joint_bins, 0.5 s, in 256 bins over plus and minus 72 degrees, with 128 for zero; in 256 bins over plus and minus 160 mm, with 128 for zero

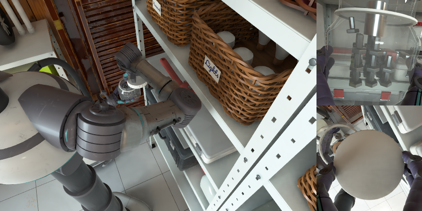R joints 56 31 115 111 48 92 -42, 363 -78 220, 35 10 -93, 32 -95 2, 70, tips 0 -42 97, 8 39 97, -8 39 97. L joints 41 10 67 50 -100 67 77, 368 -23 127, 68 -68 26, -70 -71 0, 82, tips 0 48 96, 8 -45 97, -8 -45 97. Torso joints 685. Camera -135 -371 801, 56 24 -79, 36 -93 -3

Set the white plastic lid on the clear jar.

136 116 123 110 139 120 101 168 128 128 128 128 128 128 128 128 128 128 128 128 128 128 128 128 204 128 128 128 128 128 128 128 128 128 128
